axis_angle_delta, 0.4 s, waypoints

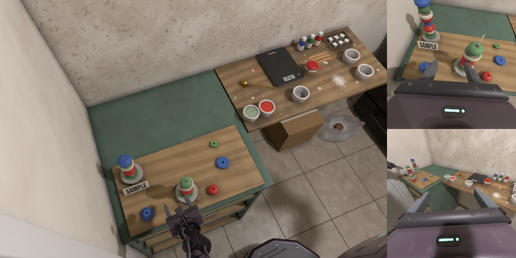R 312 -480 1127, 79 58 -21, 60 -80 3, 110. L 493 400 1005, 79 0 -61, 0 -100 0, 66. Base. Camera 245 452 2033, 42 -20 -88, -42 -91 0

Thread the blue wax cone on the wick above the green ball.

right position: 0.1 0.0 0.0; rotation: -0.67 0.74 -0.03 0.2
left position: 1.7 7.8 -5.1; rotation: 0.02 -0.07 1.00 15.6; gripper: 7.3
base: 0.0 0.0 0.0
